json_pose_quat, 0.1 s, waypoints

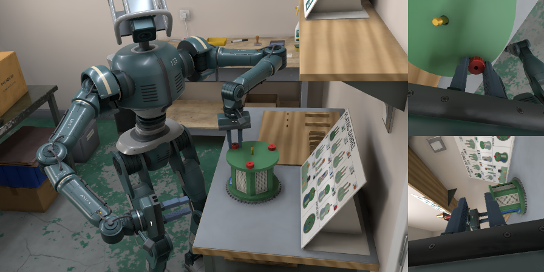R 565 -239 186, 27 96 -1, -1 -1 -100, 30. L 385 110 157, 0 0 -100, -59 -81 0, 24. Base. Camera 1310 -680 905, -71 50 -50, 62 78 -8
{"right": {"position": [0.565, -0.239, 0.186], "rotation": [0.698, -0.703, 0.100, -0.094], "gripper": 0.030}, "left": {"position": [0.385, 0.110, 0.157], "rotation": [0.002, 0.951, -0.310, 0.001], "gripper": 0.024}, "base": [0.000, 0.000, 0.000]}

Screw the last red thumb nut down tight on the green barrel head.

{"right": {"position": [0.564, -0.238, 0.186], "rotation": [0.699, -0.703, 0.096, -0.090]}, "left": {"position": [0.387, 0.111, 0.158], "rotation": [-0.002, 0.852, -0.523, 0.003], "gripper": 0.034}}
